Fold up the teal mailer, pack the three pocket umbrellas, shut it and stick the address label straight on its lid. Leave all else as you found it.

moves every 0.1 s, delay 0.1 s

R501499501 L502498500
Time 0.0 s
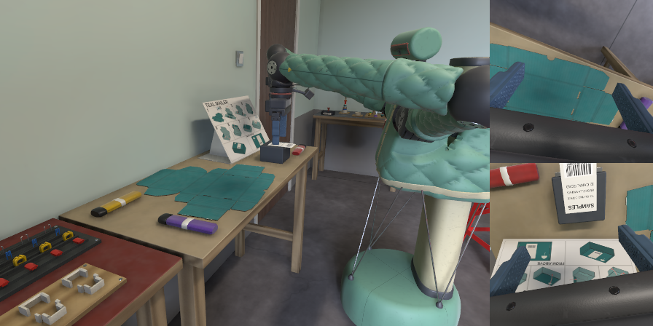C517 R535543609500600500472500404110e591505721 L528556490500600500472500404110e617513401

R501497501 L502497500
R502494501e497498497 L502494500e497491502
R502490501e497494497 L502490500e497486502
R502486501e496490497 L502485501e497482502
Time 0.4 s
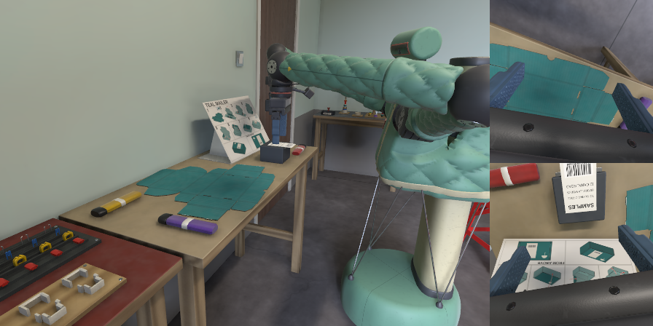C517 R535541609500600500472500404110e591504721 L528555490500600500472500404110e617513401

R501482501e496486497 L502482501e496479502
R501478500e496482497 L501478500e497475502
R501475500e497480496 L501475500e497472503
R502472500e497479496 L502471500e498470504
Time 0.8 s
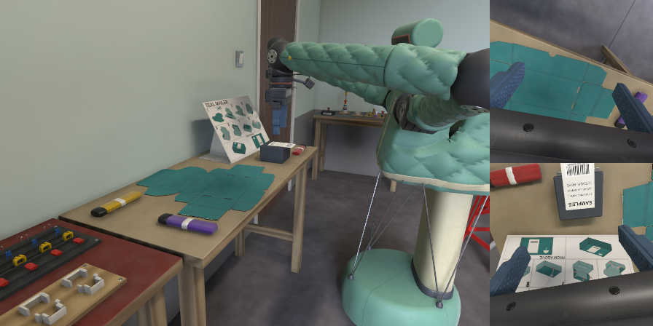C517 R535534609500600500472500404110e591497721 L528547490500600500472500404110e617506401

R502473501e497480497 L502473500e498472503
R502477501e496482497 L502477500e497474502
R501478501e496482497 L502478501e497474502
R501476501e496480497 L501476501e497473503
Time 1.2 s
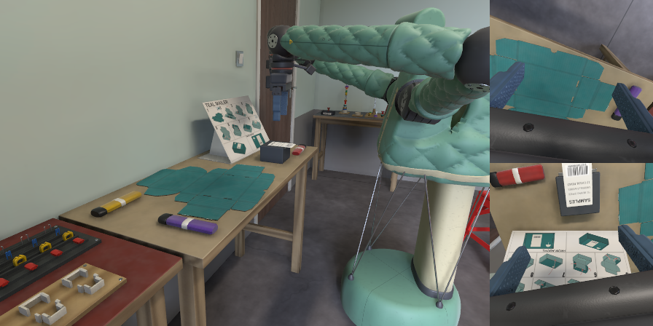C517 R535524609500600500472500404110e591488721 L528537490500600500472500404110e617496401

R501476501e497481497 L502476500e497474503
R502478501e496482497 L502477500e497475502
R502478500e496482497 L502476500e497474502
R501478500e496481497 L502477500e497473502
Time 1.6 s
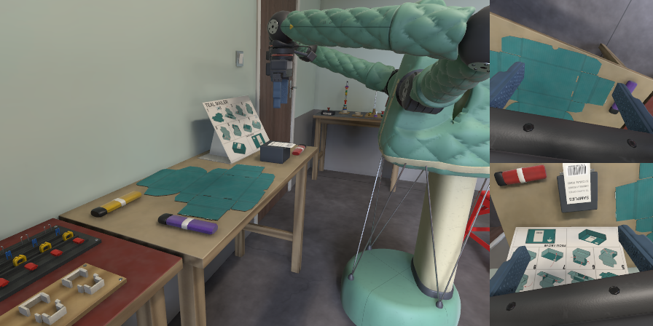C517 R535514609500600500472500404110e592479721 L528527490500600500472500404110e617487401

R501477501e496481497 L502477500e497473503
R502477501e496481497 L502477501e497474503
R502477501e496482497 L502477501e496474503
R502477501e496482497 L502477500e497474503
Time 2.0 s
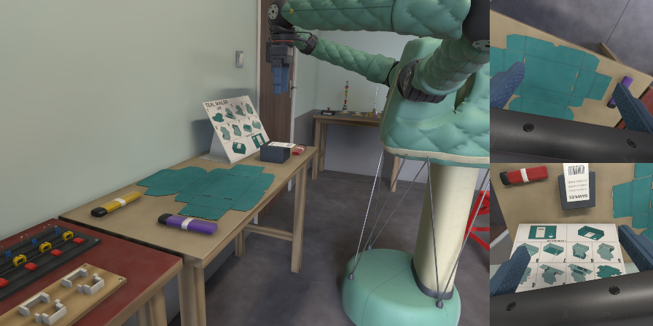C517 R535505609500600500472500404110e592469721 L528518490500600500472500404110e617477401

R501477501e496481497 L502477500e497473503
R501476501e496480496 L502476500e497473503
R502478501e496482496 L502478501e496474503
R502479500e496483497 L502479501e496475503
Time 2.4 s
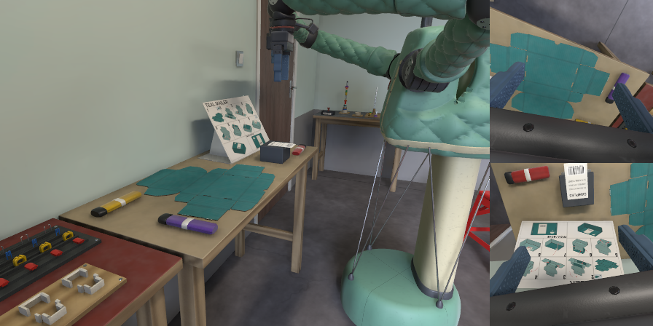C517 R535496609500600500472500404110e592460721 L528509490500600500472500404110e617468401

R502479501e496483497 L502478500e497474503
R501479501e496483497 L502478500e497475502
R501479501e496482497 L502478500e497475502
R502477500e496481496 L502477500e497473503
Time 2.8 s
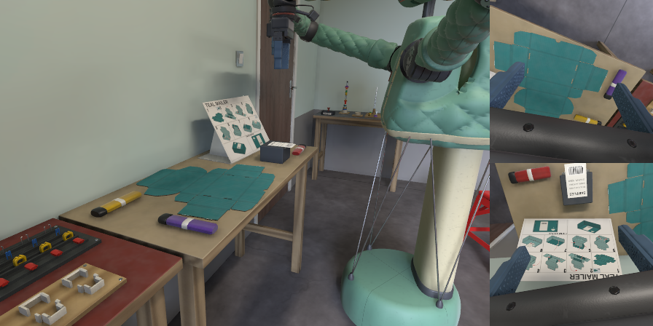C517 R535488609500600500472500404110e592452721 L528501490500600500472500404110e617460401

R502477501e496482496 L502477500e497473503
R502479501e496483497 L502479501e496474503
R501479501e496483497 L502479501e496474503
R501479501e496483496 L502478500e497474503
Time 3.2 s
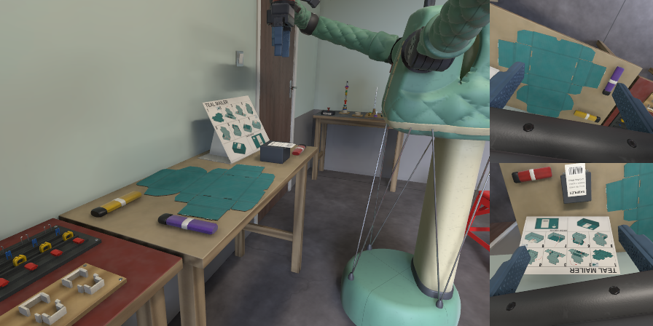C517 R535479609500600500472500404110e592443721 L528492490500600500472500404110e617451401

R502478501e496483496 L502478500e497475503
R502480501e495485496 L503480500e496477502
R502482501e495484497 L503482501e496476502
R502485500e495485497 L502484501e496477502
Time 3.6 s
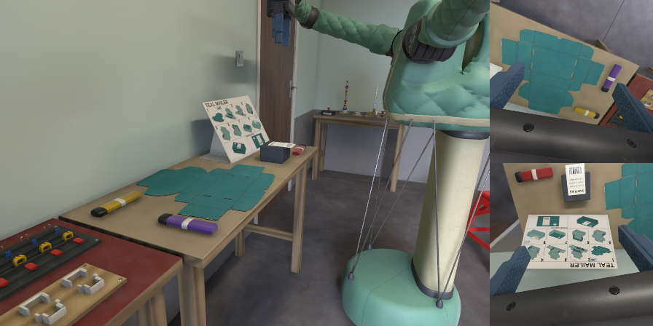C517 R535471609500600500472500404110e592435721 L528484490500600500472500404110e617443401

R502490501e496491497 L502489500e496483502
R501494501
hold
hold
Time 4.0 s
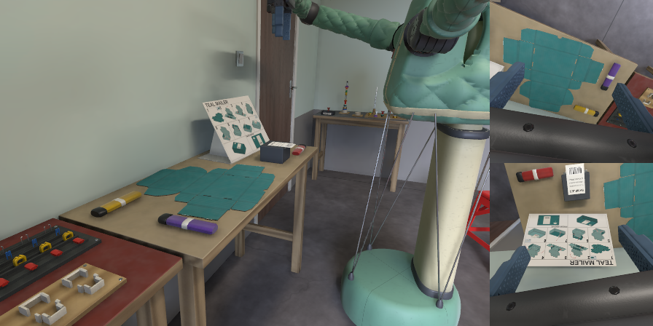C517 R535468609500600500472500404110e591430721 L528481490500600500472500404110e617439401

hold
hold
L503497501 B500501500
B500504500
L502498500 B500508500
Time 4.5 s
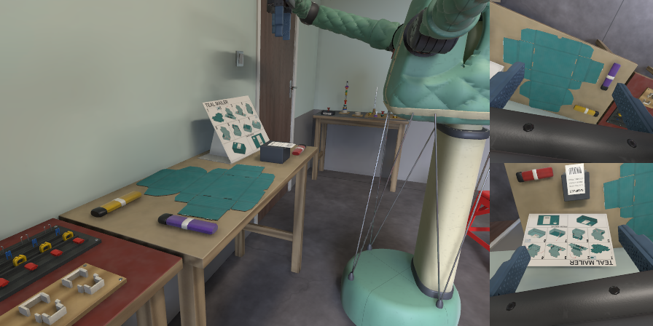C517 R535468609500600500472500404110e591430721 L528481490500600500472500404110e617439400

B501513499
B501517499
B501521499
B501526499
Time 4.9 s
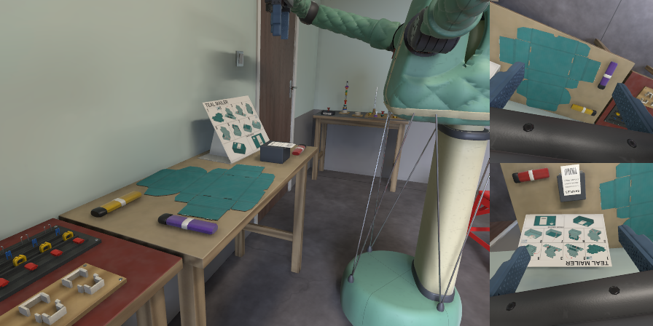C517 R533468603500600500472500404110e590429716 L525481484500600500472500404110e615439396

B501529499
B501533499
B502536499
B502540498
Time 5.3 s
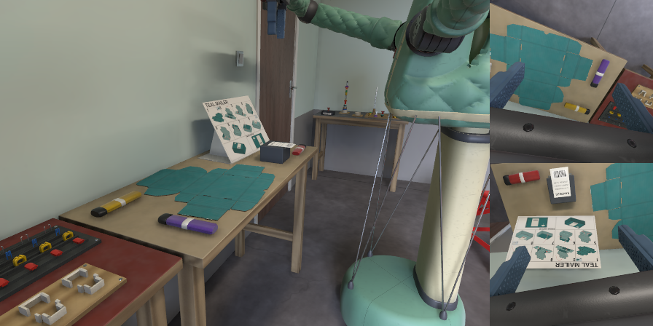C517 R528468590500600500471500404110e585430701 L521481471500600500471500404110e609439381

B502542498
B502546498
B502548498
B502549498
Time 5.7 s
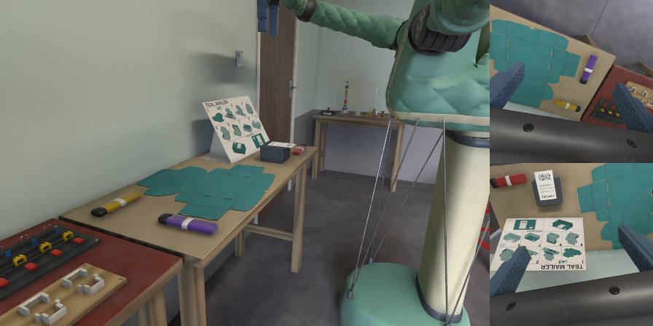C517 R523468576500600500471500404110e581430689 L514481457500600500471500404110e604439369

B502550498
B502552498
B502551498
B502554498
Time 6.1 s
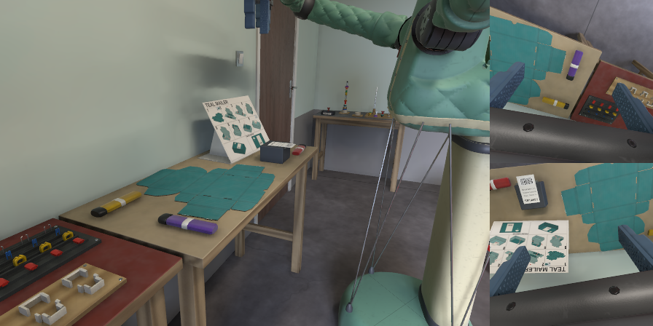C517 R516468556500600500470500405110e576430670 L507481438500600500470500405110e596439349

B502553498
B502551498
B503551498
B502550498
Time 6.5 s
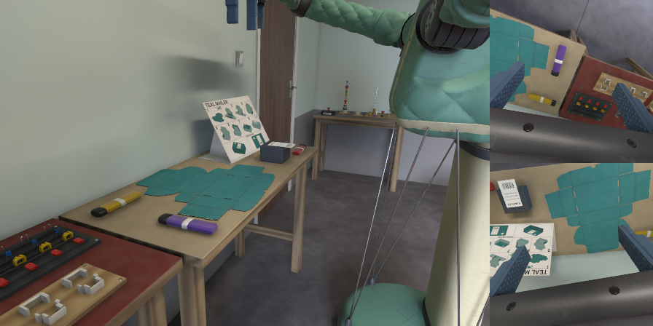C517 R509468536500600500470500405110e569430650 L499481417500600500470500405110e587439329

B502550498
B502546498
B502544499
B502541499
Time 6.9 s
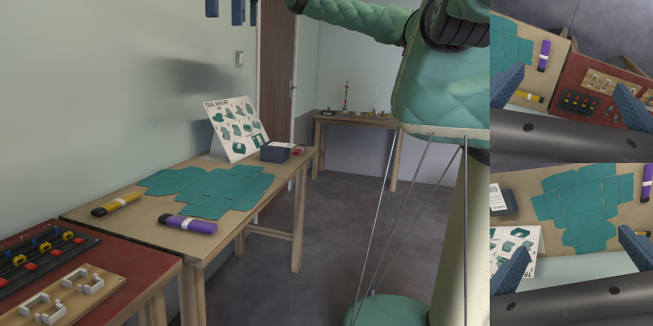C517 R502468518500600500469500405110e563430631 L491481400500600500469500405110e579438310

B502540499
B502536498
B501531498
B501528499
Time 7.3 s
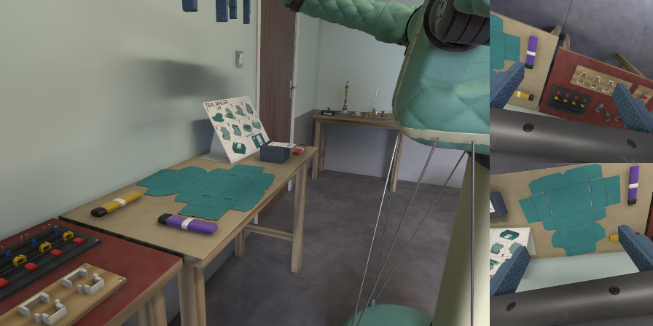C517 R496468504500600500469500405110e557430616 L485481385500600500469500405110e572438295

R503498502 B501524499
B501520499
B500516499
B500512500
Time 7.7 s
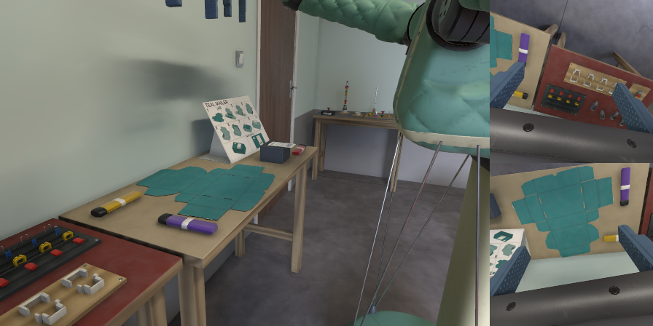C517 R493468496500600500468500405110e555430607 L482481377500600500468500405110e568438286

B500507500
hold
hold
hold
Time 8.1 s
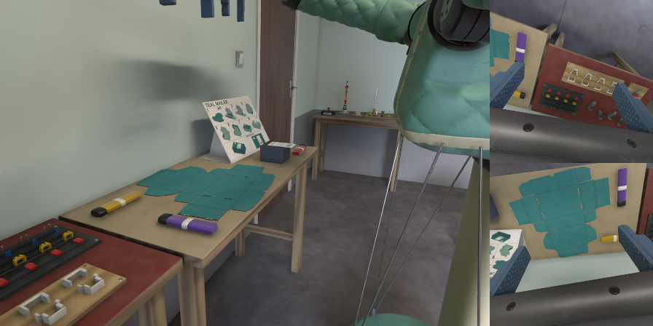C517 R493468493500600500468500405110e553430604 L481481374500600500468500405110e567438282

R502499500
R502500497499501499500
R503502495497503499500
R505504494495504498500e498505500
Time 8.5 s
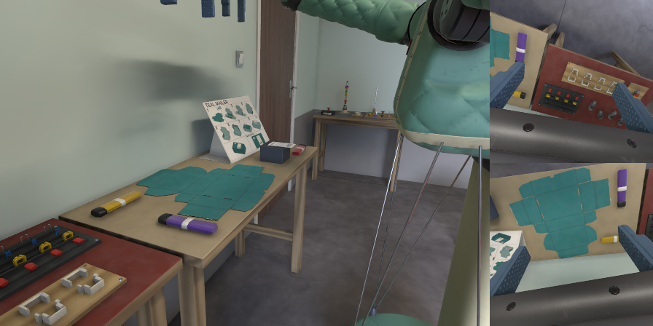C517 R493468493501600499467500405110e553430603 L481481375500600500468500405110e567438282

R507506494493506496500e499504501
R509507492491508495500e499506502 L503498501
R510508489489511494500e499509503
R511508485488513492500e499510503
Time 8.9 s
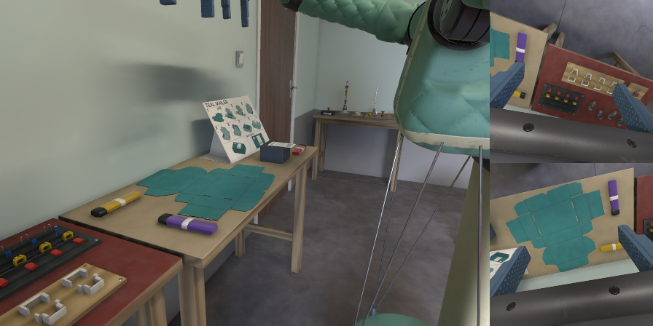C517 R495471489506599488458492410110e554431605 L481481375500600500468500405110e567438282

R512508483486515490500e499512504
R512508481485518488500e501512507
R512506481484520486500e502511507
R512503480483522483500e502514508
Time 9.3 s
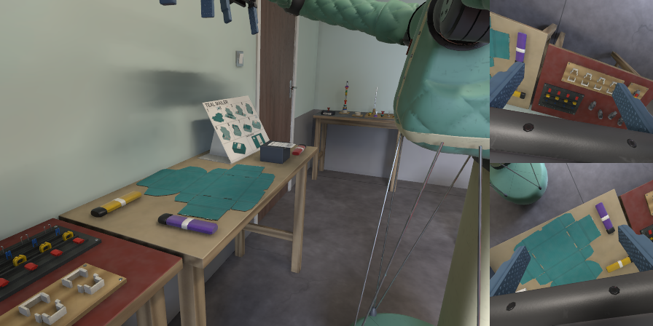C517 R499475482516593466436484425110e556434608 L481481374500600500468500405110e567439282

R510501480482524481500e503515509
R508498480482527478500e504516510
R505495481482529475500e504517510
R500493483481531471500e505518511
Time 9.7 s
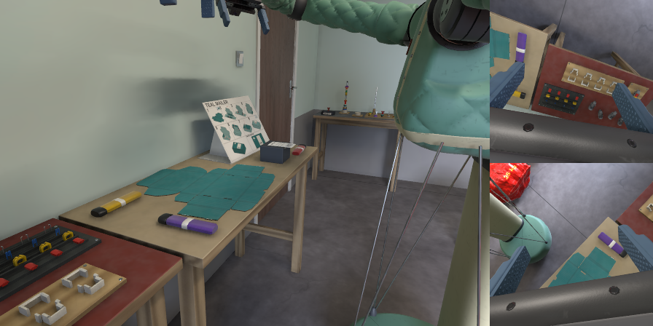C517 R503476473523575438410492457110e559438613 L481481375500600500468500405110e567439282

R494491486481532468500e506517511
R488491491481533466500e507520512
R482492496482534463500e507519511
R477494502482534460500e508519512
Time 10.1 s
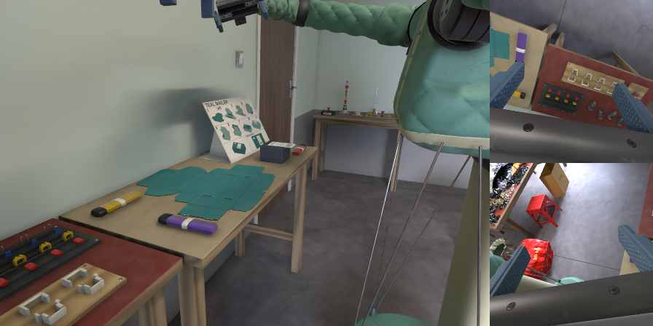C517 R499473467515545412405532500110e563444619 L481481375500600500468500405110e567439282

R470498508481535457500e509521513
R466504515481535457500e510520513
R463512523481535455500e511519513
R461519531481535453500e511519512
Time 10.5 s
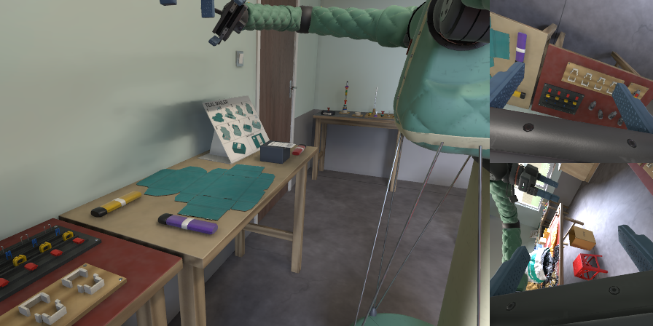C517 R485474471486519403451584523110e568450625 L481481375500600500468500405110e567439282

R461529538481536452500
R465538543481536453500
R470548549481537453500
R478555552481536455500
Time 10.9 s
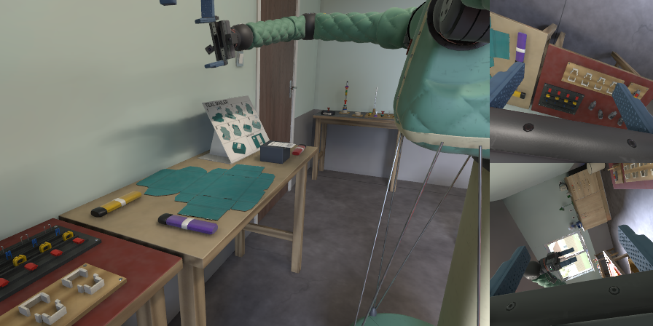C517 R469488487449516416526597503110e575456631 L481481375500600500468500405110e567439282

R487563555482537455500
R497566555483536457500e512512509
R507570555484536458500e510509506
R517570554486536460500e511508507
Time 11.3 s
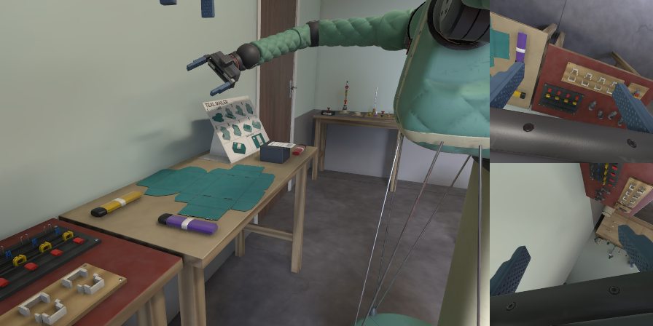C517 R464515511428539443568558454110e582464636 L481481375500600500468500405110e567439282

R527571551488536462500e510510506
R535565548490535464500e509508505
R542562544492533466500e509508505
R546555540494531468500e508507504
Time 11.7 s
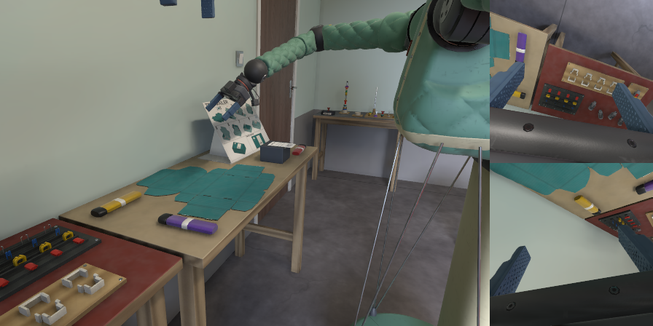C517 R476544531435570470552511415110e589468640 L481481375500600500468500405110e567439282

R551552535496529470500e507508504
R552543531498527473500e506507503
R551536527499525475500e505505503
R550530523500523477500
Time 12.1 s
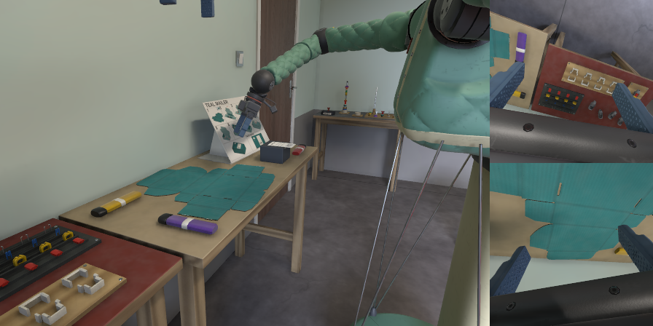C517 R497565546461591488512492401110e595471643 L481481375500600500468500405110e567439282

R547523519501520480500
R543519516502517482500
R537514512502514485500
R531510510502512487500
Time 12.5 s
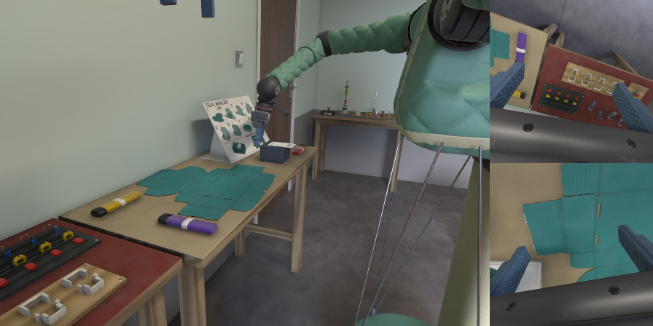C517 R515575554486599497482494402110e599474645 L481481375500600500468500405110e567439282

R524507508502509490500
R518505506501506493500
R512502504501504496500
R507500502
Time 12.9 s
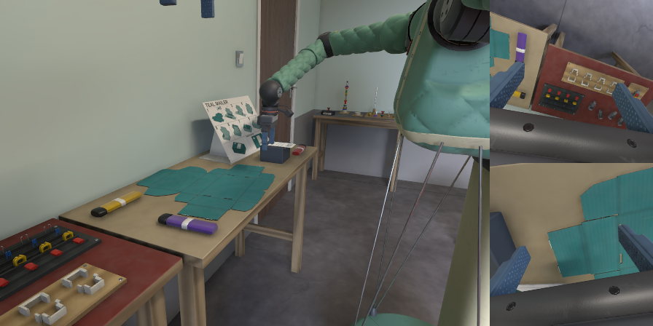C517 R525579556499600500469499405110e601475646 L481481375500600500468500405110e567439282

R503499501500500499500
R501499500
hold
hold
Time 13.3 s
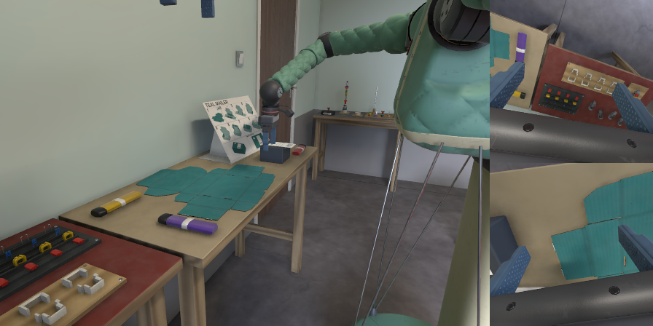C517 R525579557500600500469500405110e601475646 L481481375500600500468500405110e567439282

hold
hold
R502498501
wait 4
L502499500
L502501499500499500500
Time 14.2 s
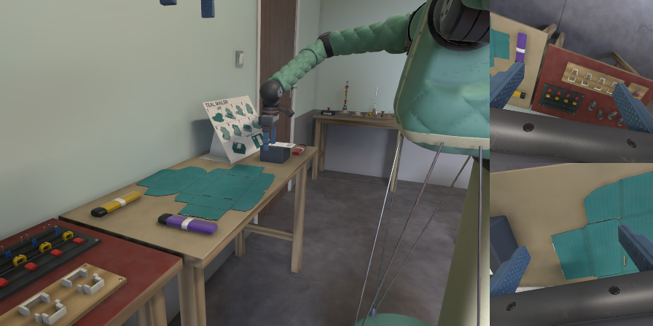C517 R525578557500600500469500405110e601475646 L481481375500600500468500405110e567439282

L502503498501499500500
L502505498501498500500e498498501
L501507497501498500500e499496501
L501508497501498500500e499499500
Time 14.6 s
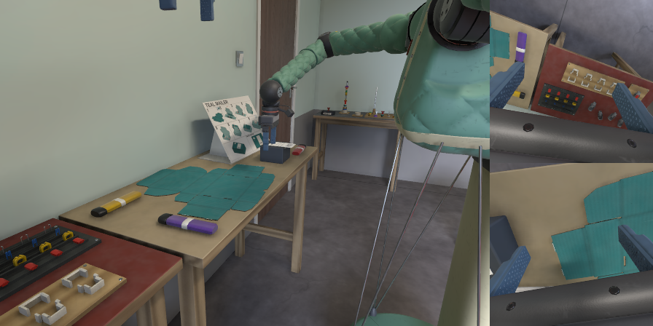C517 R525578557500600500469500405110e601475646 L481483374500600501470501405110e567442281

L502511497502497499500e498503500
L501513497502497499500e499504499
L501514497502497500500e499506499
L501516497502496500500e498509499
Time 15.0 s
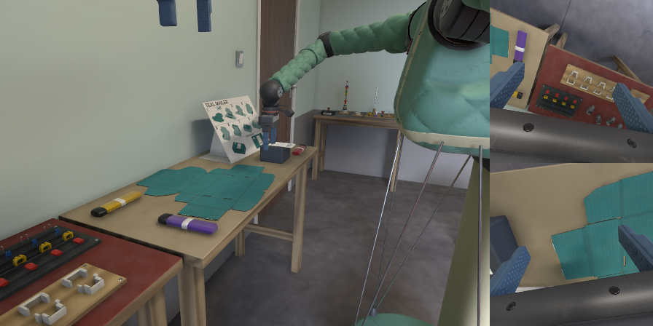C517 R525578557500600500469500405110e601475646 L480488373501600504474504404110e567445280

L501518498503496499500e497511499
L502520499503496499500e496515499
L502522501503496499500e494521499
L501524502503496499500e492528499
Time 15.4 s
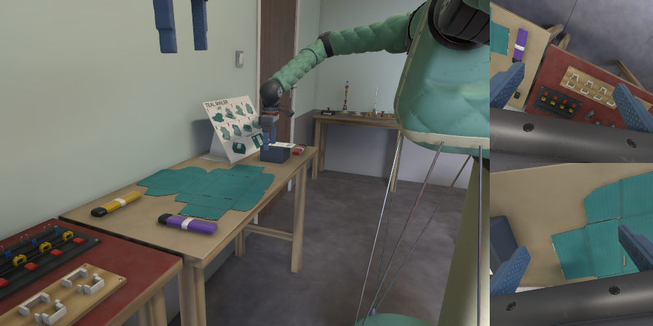C517 R525578557500600500469500405110e601475646 L479496372502600508479508403110e568450279

L500526504503497499500e489533500
L500526507503497499500e487541500
L501528510503497498500e485544501
L501528513503497498500e484543502
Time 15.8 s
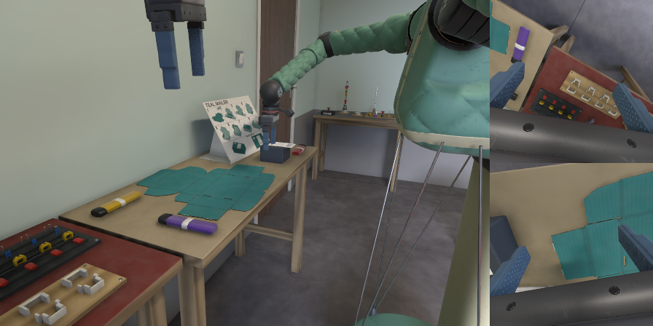C517 R525578557500600500469500405110e601475646 L478507374503599512485513402110e567457279

L501529516503497498500e483545504
L501528519504498499500e482544506
L501529520503498499500e481542507
L501529523503498498500e479541509
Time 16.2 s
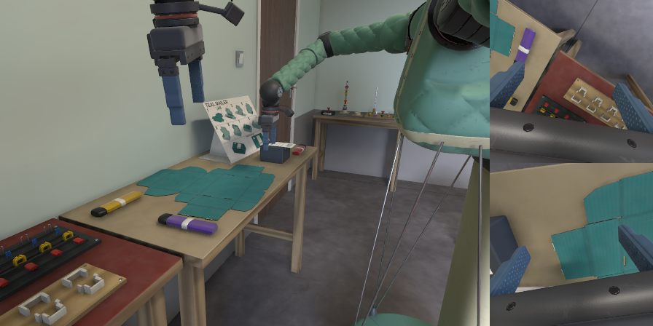C517 R525578557500600500469500405110e601475646 L478520381506598517489518402110e562468279

L501528527503499498500e476537512
L502529531503499498500e475537514
L502528534e474533515
L503527534502500499500e474527516
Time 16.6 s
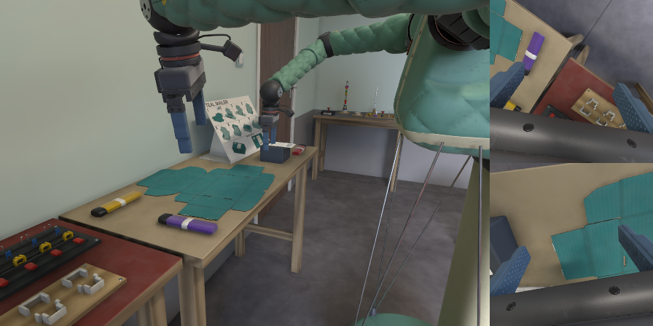C517 R525578557500600500469500405110e601475646 L478532391508597522491522403110e555481283

L504524535502501499500e473525518
L505523536502501498500e472523519
L506523537501501499500e470521522
L506521538500501499500e469519523
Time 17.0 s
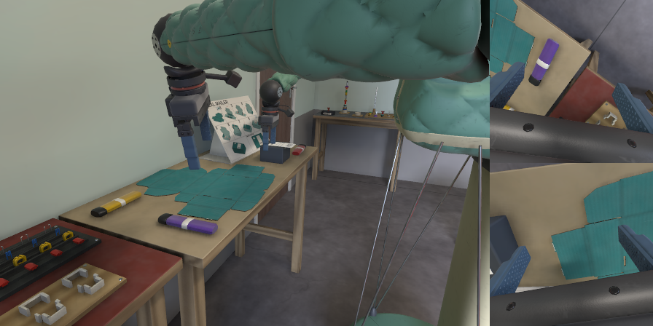C517 R525578557500600500469500405110e601475646 L479544406511596524491525404110e546490289

L507519538500502500500e469514524
L508519538500503500500e469510524
L508517536500503500500e469508526
L509515535499503500500e470507525
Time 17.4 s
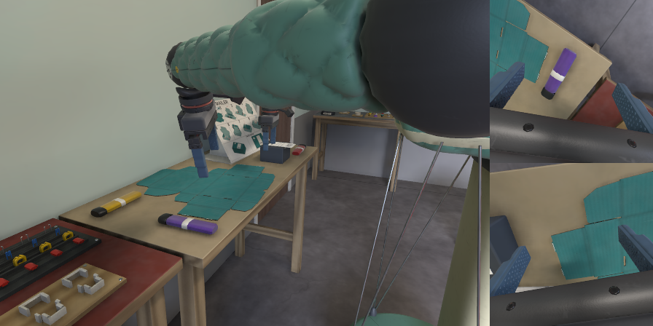C517 R525578557500600500469500405110e601475646 L481554422512596523489525404110e534495297

L510515534498503501500e469505527
L510514532498503502500e470500527
L509513529498503502500e472498526
L510512528498503501500e472497527
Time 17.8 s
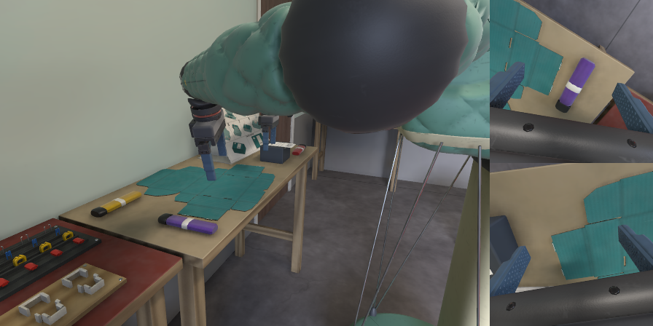C517 R525578557500600500469500405110e601475646 L484561436513597521484523404110e523496307

L510511526497503502500e473495526
L509510522497503502500e475493526
L508509519497503502500e477491524
L508509517497503502500e478490524
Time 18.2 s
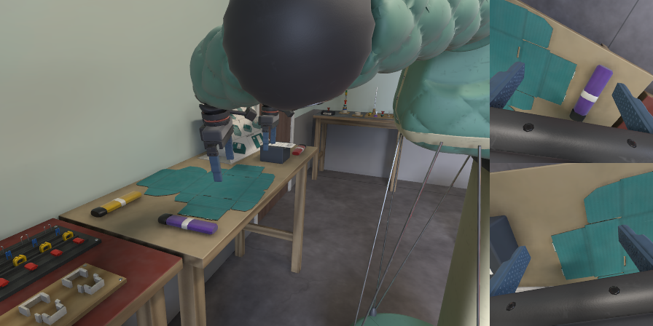C517 R525578557500600500469500405110e601475646 L488566447511598516479518404110e513493317

L507508515497503503500e479489524
L506507512496503503500e480489524
L506507510496503503500e482489522
L505506508497502502500e484486520
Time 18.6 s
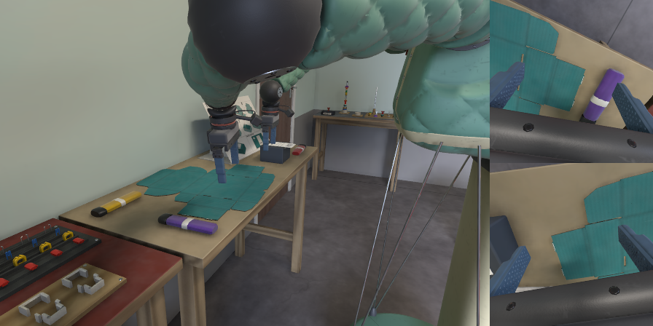C517 R526579557500600500469500405110e601475646 L490570453508599511475513404110e505488325

L504505506497502502500e485486520
L503504504497502503500e487488518
L503504503497502503500e488490518
L502504502497501502500e489489516
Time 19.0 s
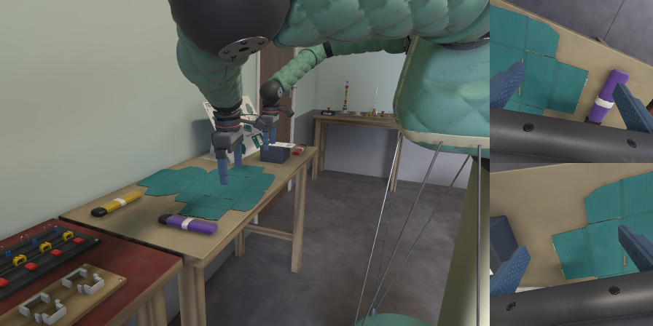C517 R526579557500600500469500405110e601475646 L492573456505600506471507405110e499482332

L502503502498501502500e490490517
L501502501498501502500e491489515
L501502500498501502500e493494511
L501501499498501501500e494495510
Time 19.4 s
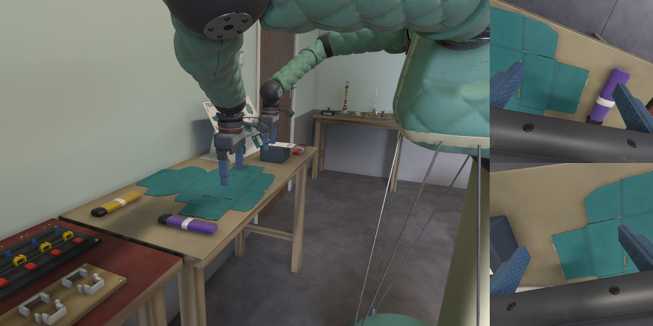C517 R526578557500600500469500405110e601475646 L492575457502600502469503405110e496476337

L501501499e495497509
L501499499499500501500e495495509
Re496500499 L501500499
hold
